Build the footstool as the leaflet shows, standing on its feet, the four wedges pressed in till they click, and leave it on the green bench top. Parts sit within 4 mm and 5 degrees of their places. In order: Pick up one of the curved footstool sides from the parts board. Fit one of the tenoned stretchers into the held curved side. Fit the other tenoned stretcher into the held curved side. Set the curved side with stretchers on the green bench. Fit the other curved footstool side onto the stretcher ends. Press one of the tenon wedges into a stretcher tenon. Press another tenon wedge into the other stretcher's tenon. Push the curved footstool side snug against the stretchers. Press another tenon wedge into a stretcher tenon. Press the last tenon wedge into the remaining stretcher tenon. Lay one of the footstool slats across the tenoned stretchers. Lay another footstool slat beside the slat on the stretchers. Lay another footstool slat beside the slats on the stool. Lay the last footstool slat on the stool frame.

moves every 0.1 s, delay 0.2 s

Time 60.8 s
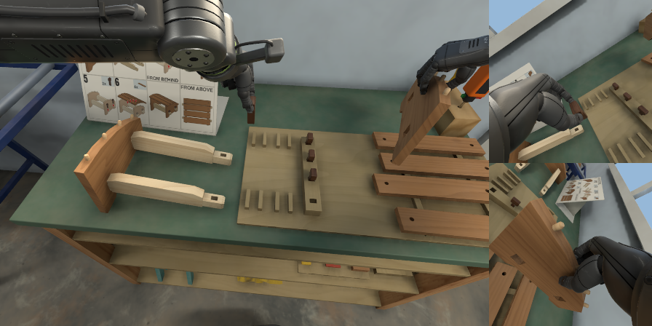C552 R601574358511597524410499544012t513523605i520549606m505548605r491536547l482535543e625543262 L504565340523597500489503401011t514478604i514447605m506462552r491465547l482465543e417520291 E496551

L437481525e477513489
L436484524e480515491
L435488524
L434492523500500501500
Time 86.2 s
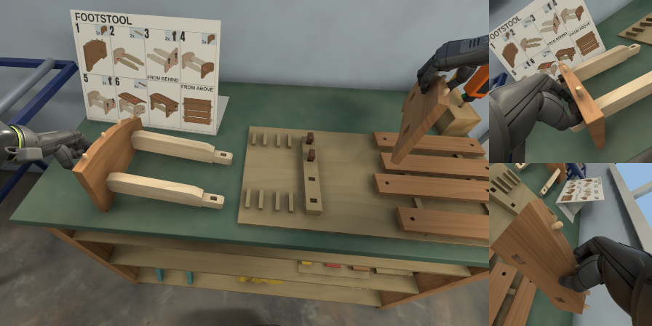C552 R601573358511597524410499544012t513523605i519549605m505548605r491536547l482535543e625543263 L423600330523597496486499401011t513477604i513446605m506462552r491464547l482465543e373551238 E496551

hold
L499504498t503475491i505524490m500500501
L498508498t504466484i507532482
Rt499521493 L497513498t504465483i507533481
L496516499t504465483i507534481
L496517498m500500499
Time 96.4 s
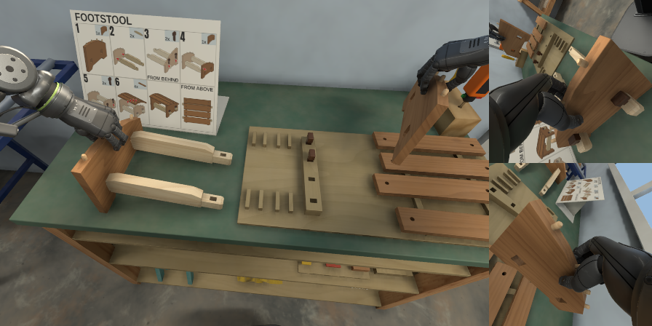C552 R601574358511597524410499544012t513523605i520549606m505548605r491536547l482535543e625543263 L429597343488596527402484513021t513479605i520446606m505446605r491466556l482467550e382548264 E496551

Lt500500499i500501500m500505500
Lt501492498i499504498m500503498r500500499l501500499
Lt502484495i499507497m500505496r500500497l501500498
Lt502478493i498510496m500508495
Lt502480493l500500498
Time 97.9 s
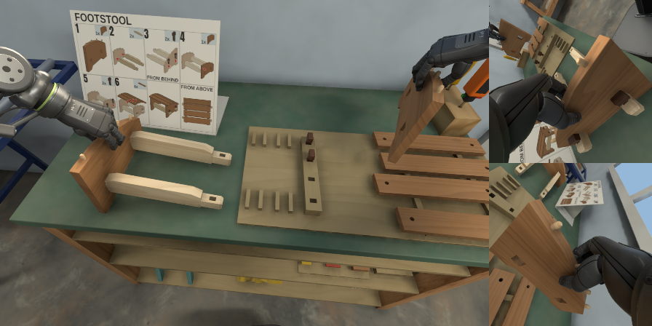C552 R595570358511596524409499542012t513523605i520549606m505548605r491536547l482535543e625542263 L428597343491596527402487513013t513475604i519449605m506449605r492467550l482467545e381548264 E496551

R428480493504493499500e480486533 L483504500499500489500
R427483493504493499500e477483535 L485504500499500490500t502482494i499511496m499510496r500499499l500499500
R427485493503493499500e474482536 L487504499499500491500
R427488492502493500500e471483538 L490504499499500493500
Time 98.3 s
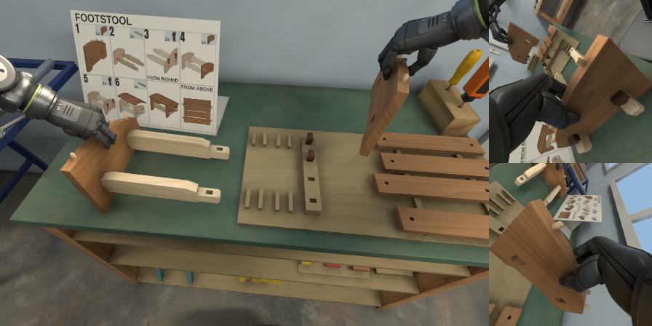C552 R573563357510595530406499535012t513523605i520549606m505548605r491536547l482535543e623539268 L424597344502597526401499513013t512474604i519449605m506449605r492466548l482466543e381550263 E496551

R426490491501494500500e467483540 L492504499499500495500
R426493490501494500500e464485541
R426496489500494500500e461486541
R426500488499494500500e457487541
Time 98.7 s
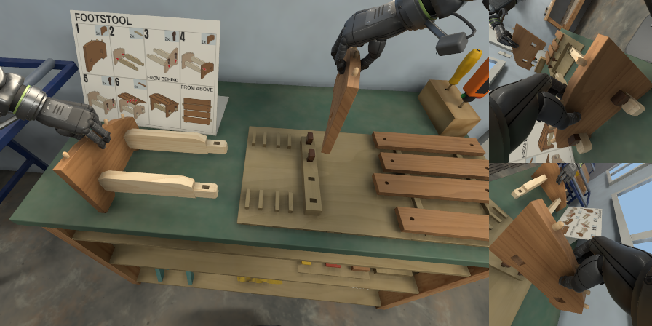C552 R549559355509594532404499528012t513523605i520549606m505548605r491536547l482535543e617533276 L422597344510596525401507513013t512474604i520449605m506449605r492465547l482465543e380552262 E496551

R427505486498495500500e454489540
R428511484497495500500e453493538
R431518481497496500500e453498536
R434526479496496500500e454502533
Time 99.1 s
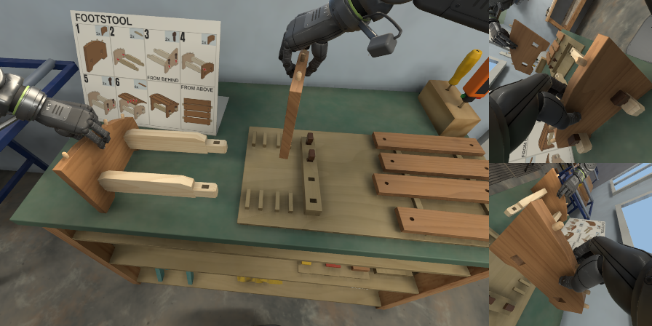C552 R526560352508595532403500522012t513523605i520549606m505548606r491536547l482535543e606528286 L422597344511596525401508513013t512474604i520449605m506449605r492465547l482465543e381552262 E496551

R441536476496496501500e458508530
R449545474496496501500e463514527
R460553472497496501500e471520523 Lt503483494r500499499
R472560470498496500500e478525519
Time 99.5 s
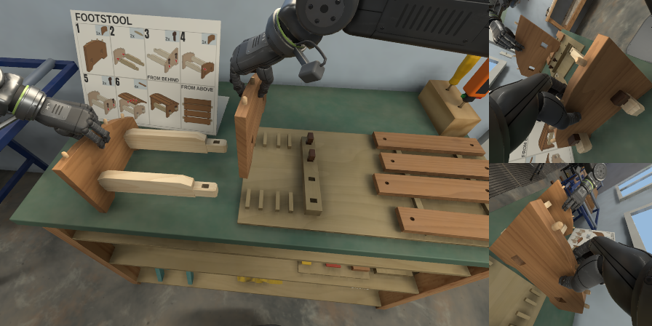C552 R505568346506596528402501518012t513523605i520549606m505548606r491536547l482535543e594525295 L422597344511596525401508513013t512474604i520449605m506449605r492465547l482465543e381552262 E496551

R483559472498497500500e486527515
R490551476499497500500
R495536483
R498521489
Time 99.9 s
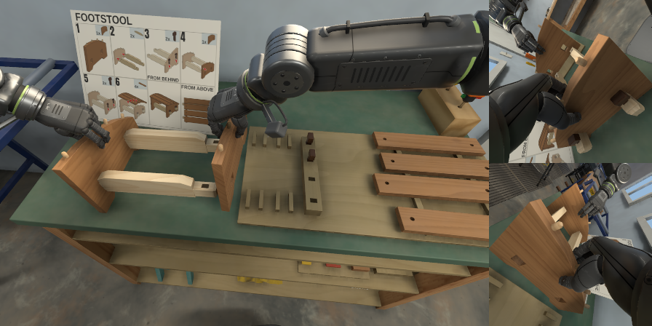C552 R496587337505597525401502514012t513523605i520549606m505548605r491536547l482535543e588530300 L422597344511596525401508513013t513474604i520449605m506449605r492464547l482465543e381552262 E496551

hold
R499503496
hold
hold
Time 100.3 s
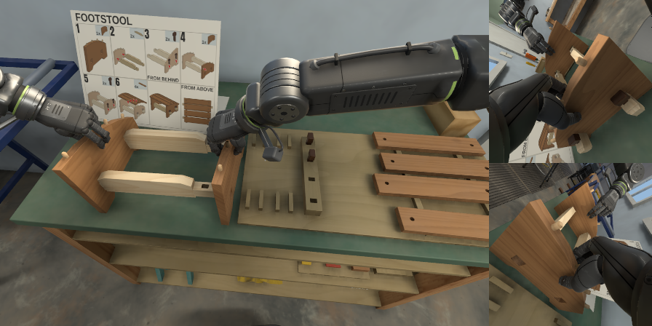C552 R495594334504597525401501513012t513523605i520549606m505548605r491536547l482535543e587534301 L422597344511596525401508513013t513474604i521449605m506449605r492464547l482465543e381552262 E496551

R498500498499499500500
R497499499
R496498500499498501500
R494498501499497501500
R493498500
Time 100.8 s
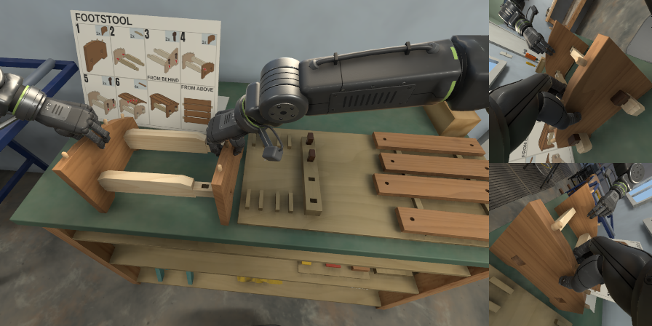C552 R495594334504597524401501512012t513523605i520549606m505548605r491536547l482535543e587534302 L422597344511596525401508513013t513474604i521449605m506449605r492464547l482465543e381552262 E496551

R492499499
R491500499500499501500
R491501499
R490501498500500502500
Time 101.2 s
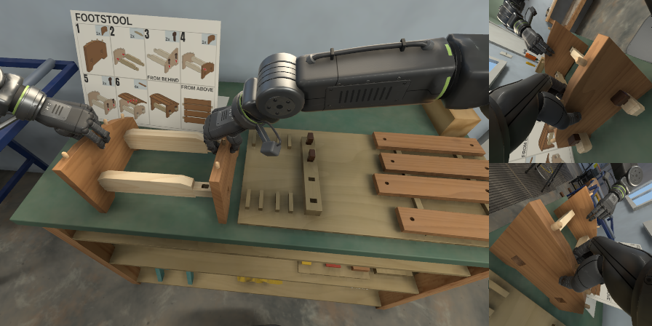C552 R493593335502597524400500509012t513523605i520549606m505548605r491536547l482535543e586535302 L422597344511596525401508513013t513474604i521449605m506449605r492464547l482465543e381552262 E496551

R490501498
R488501498501500502500
R487501499501500502500t501521492i498491497
R485501499501500502500
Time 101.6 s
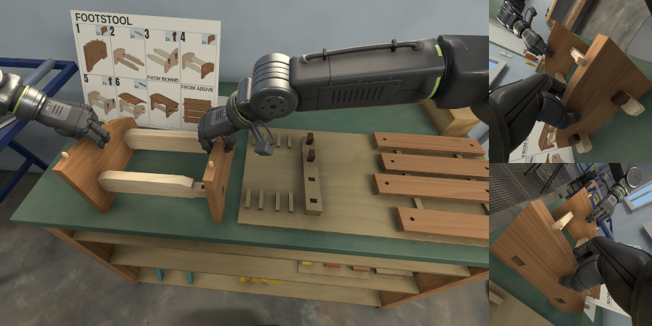C552 R490594336501597523400498509012t513523605i520549606m505548605r491536547l482535543e584535303 L422597344511596525401508513013t513474604i521449605m506449605r492464547l482465543e381552262 E496551

R484501499
R483501499 Lt504483495
R484501499e480505507
R485501499
